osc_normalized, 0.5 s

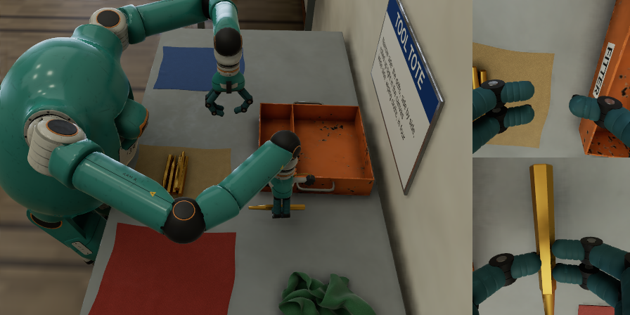R 556 -162 45, 0 -1 -100, 11 -99 1, 8, tips 0 -17 130, 12 9 131, -12 8 131. L 410 100 153, 0 0 -100, 100 9 0, 28, tips 0 24 130, 12 -22 131, -12 -22 131. Base. Camera 483 -935 1022, -4 70 -71, 100 5 0

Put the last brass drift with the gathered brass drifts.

[-0.374, -0.035, 0.018, 0.003, 0.004, 0.422, 1.00, 0.000, 0.000, 0.000, 0.000, 0.000, 0.000, 0.000, 0.000, 0.000, 0.000, 0.000, 0.000, 0.000, 0.000, 0.000, 0.55, 0.000, 0.000, 0.000, 0.000, 0.000, 0.000, 0.000, 0.000, 0.000, 0.000, 0.000, 0.000]
